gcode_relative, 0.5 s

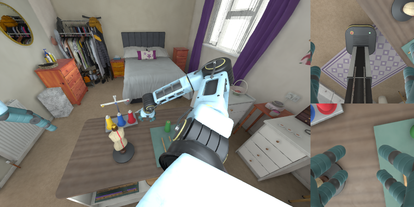R 392 -457 254, 29 -26 -92, -84 -52 -11, 39, tips 19 -28 131, 19 28 131, -19 28 131, -19 -28 131. L 452 -13 547, 0 0 -100, 0 -100 0, 112, tips 19 66 131, 19 -66 131, -19 -66 131, -19 66 131. Base. Head -60 39. Camera 108 -64 775, 38 -67 -64, -87 -50 1

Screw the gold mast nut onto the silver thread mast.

T1 G91 G1 X-105.5 Y-37.3 Z-35.6 A4.4 B1.5 C-15.7 S40.0
